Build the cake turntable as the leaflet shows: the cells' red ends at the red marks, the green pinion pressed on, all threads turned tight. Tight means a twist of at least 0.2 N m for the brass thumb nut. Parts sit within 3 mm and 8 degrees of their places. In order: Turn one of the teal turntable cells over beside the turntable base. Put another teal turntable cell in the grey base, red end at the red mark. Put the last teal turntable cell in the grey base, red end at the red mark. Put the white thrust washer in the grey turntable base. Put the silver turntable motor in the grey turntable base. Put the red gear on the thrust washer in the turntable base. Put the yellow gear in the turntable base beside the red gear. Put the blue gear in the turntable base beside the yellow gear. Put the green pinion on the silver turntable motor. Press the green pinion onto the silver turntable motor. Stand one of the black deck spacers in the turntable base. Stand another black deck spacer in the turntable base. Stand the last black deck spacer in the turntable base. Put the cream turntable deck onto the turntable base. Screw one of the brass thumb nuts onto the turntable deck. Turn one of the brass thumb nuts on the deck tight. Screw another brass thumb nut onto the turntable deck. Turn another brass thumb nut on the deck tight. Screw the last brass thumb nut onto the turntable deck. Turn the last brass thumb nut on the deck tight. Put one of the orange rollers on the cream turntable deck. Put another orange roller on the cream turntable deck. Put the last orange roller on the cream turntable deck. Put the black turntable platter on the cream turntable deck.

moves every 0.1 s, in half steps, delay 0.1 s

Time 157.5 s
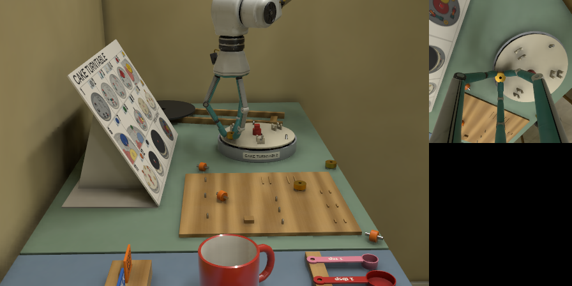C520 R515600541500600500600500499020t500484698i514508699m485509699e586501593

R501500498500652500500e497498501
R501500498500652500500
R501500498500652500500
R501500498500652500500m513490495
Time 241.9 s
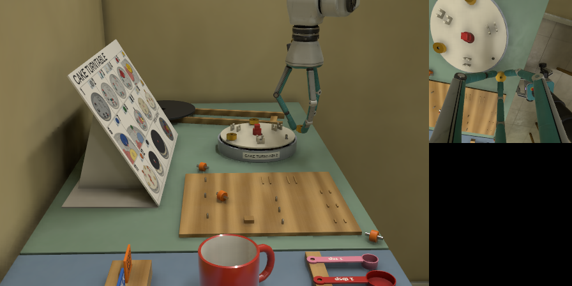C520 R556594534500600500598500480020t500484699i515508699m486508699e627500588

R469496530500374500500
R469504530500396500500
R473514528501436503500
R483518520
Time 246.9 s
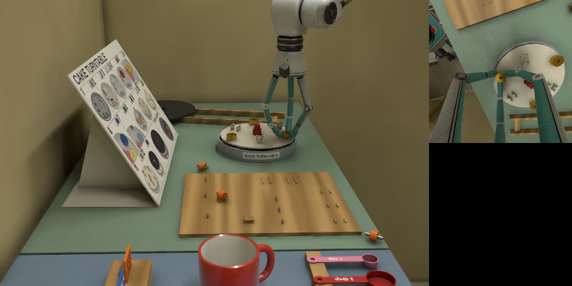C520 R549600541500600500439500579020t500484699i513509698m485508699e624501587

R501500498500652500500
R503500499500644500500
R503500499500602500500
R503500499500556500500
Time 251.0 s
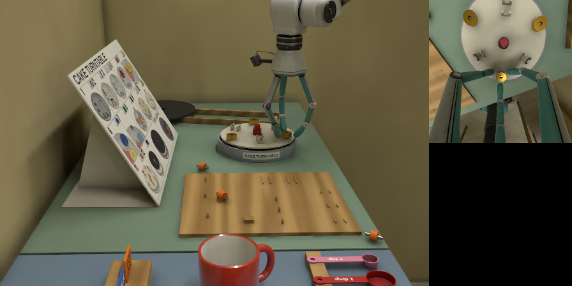C520 R549600541500600500581500558036t500476699i521512699m479512699e624501587

hold
R503498499500504500500t500504500i496498500m505498500
R503496499500508500500t500510500i491495500m509495500
R503496499500510500500t500502499i497498499m504498499
R503496499500510500500t500506498i491495497m509495497
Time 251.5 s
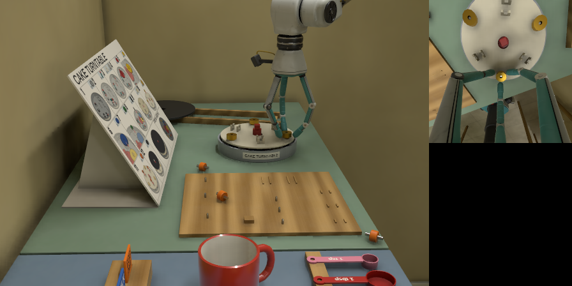C520 R549600541500600500582500557027t500481699i517510699m483510699e625501587

R503498499500510500500t500509497i487492495m513493495
R503498499500518500500
R503496499500556500500
R502496501500600500500
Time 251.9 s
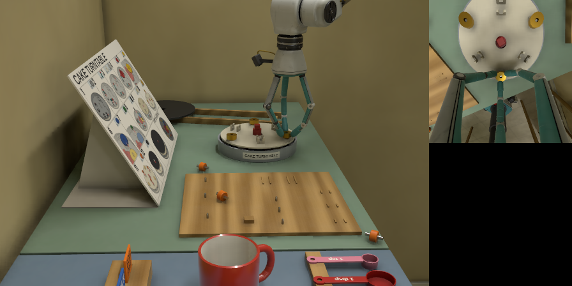C520 R549600541500600499586500551020t500484698i515508698m486508698e625501587

R502496501501632498500i487494496
R503498499501646498500
R503498499501648498500
R503498499502650501500
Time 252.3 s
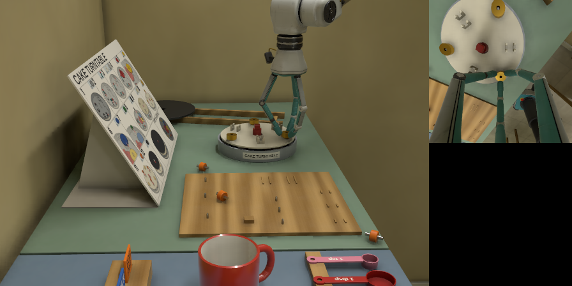C520 R549600541500600499599499488020t500484698i515508698m486508698e625500587

R504498500502650501500
R504498500500650500500
R503498499500650500500
R504498498500650500500
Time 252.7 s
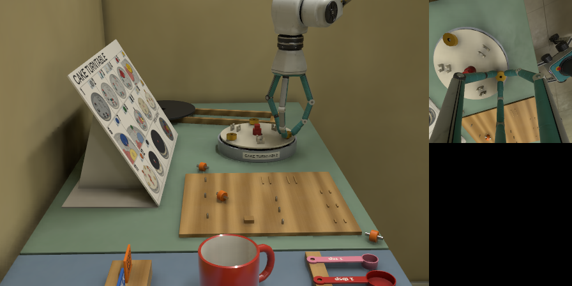C520 R549600541499600500554500416020t500484698i515508698m486508698e625500587

R504498498500650500500
R504498498500650500500
R504498498498650499500
R504498498498650499500
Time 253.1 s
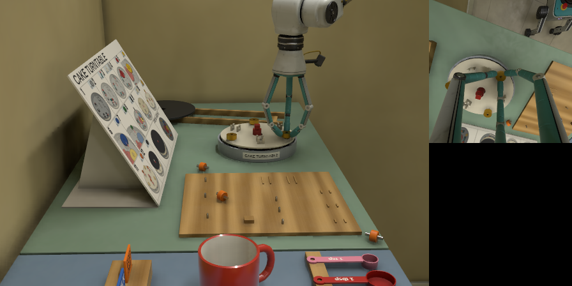C520 R549600542499600500470500405020t500484698i515508698m486508698e625500587

R504498498500650500500
R502498497500650500500
R502498497500650500500
R502498497500650500500i487495496
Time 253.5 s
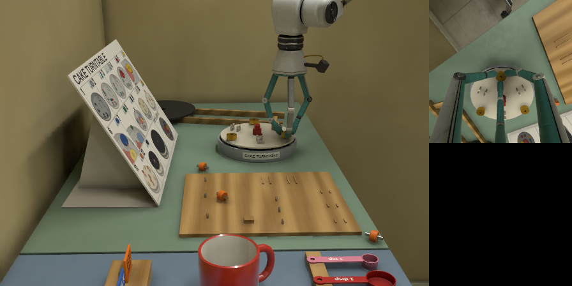C520 R549600542500600500408500462020t500484698i515508698m486508698e625500587

R501498498500650500500
R501498498500650500500
R501498498500650500500
R501498498500650500500
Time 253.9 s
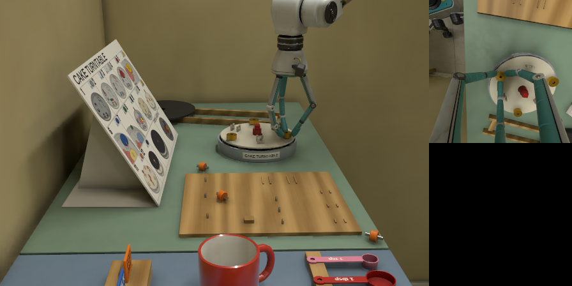C520 R549600541500600500412500547020t500484698i514509698m486508698e624501587

R501498498500650500500
R501498498502650501500
R503498499502650501500
R503498499502642501500
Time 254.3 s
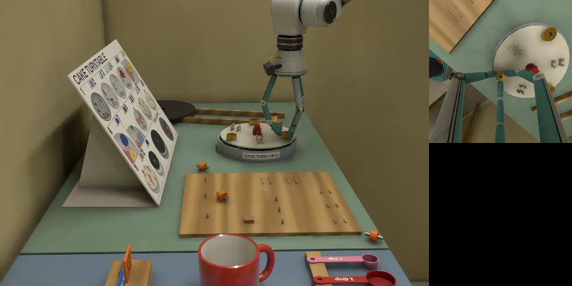C520 R549600541501600500480500598020t500484698i514509698m486508698e624501587

R502498501500602500500
hold
R502498501500518500500
hold
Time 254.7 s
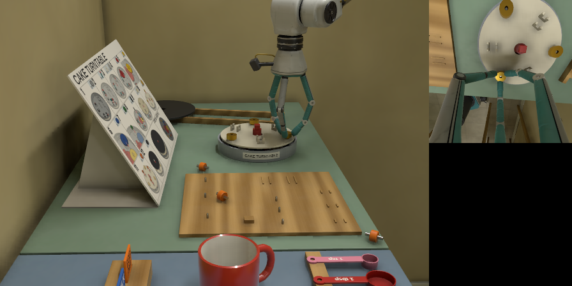C520 R549600541501600500543500590020t500484698i514509698m485507698e624501587

hold
Rm513495496
R503498499500502500500t500504499i494497498m506498498
R503498499500506500500t500499500i500500501m500499500
R503498499500480500500i501501500m499500500
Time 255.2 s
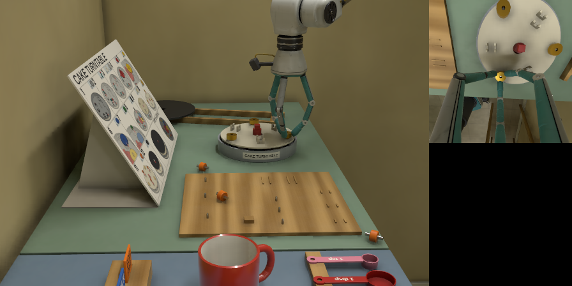C520 R549600541500600500545500589020t500484698i514509698m485508699e624501587

R503498499500430500500t500499500i501501500m499501500
R503498499500382500500t500498500i502501499m498501500
R501498498500356500500t500497500i502501500m498502500
R501496498499350502500t500497500i502501500
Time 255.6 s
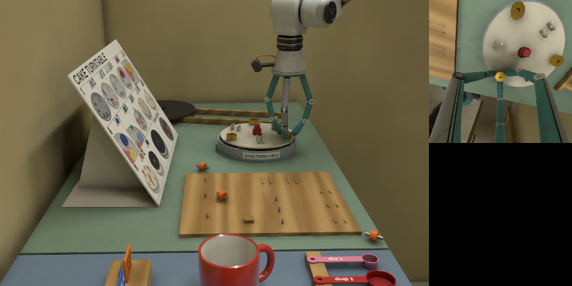C520 R549600541501600500516500599025t500482698i516510699m483508699e624501587

R504496498499348502500
R504496498499348502500t500498500i502501500m498502500
R504496498500346500500t500498501i503501501
R503498499500346500500t500498501
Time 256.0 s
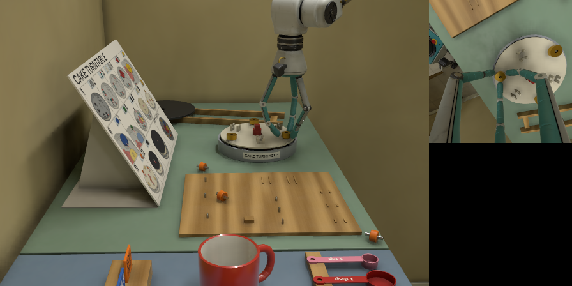C520 R549600541500600500434500575030t500478698i518511699m481510699e625500587

R503498499500346500500m499501501
R503498499500346500500t500499500
R503496499500348500500
R503496499500348500500
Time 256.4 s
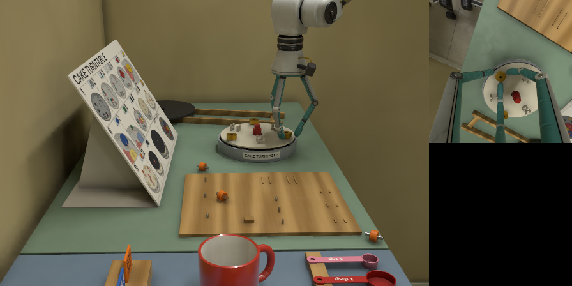C520 R549600541500600500400500494035t500476699i520512699m479512700e625500587

R501498498500348500500
R504498498499346502500
R504498498499346502500
R504496498499346502500
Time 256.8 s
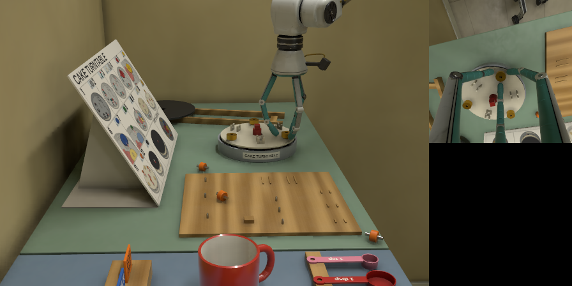C520 R549600541500600500442500419035t500476699i520512699m479512700e624500587

R501496498502348501500
R501496498502348501500
R501498498500346500500
R503498499500346500500
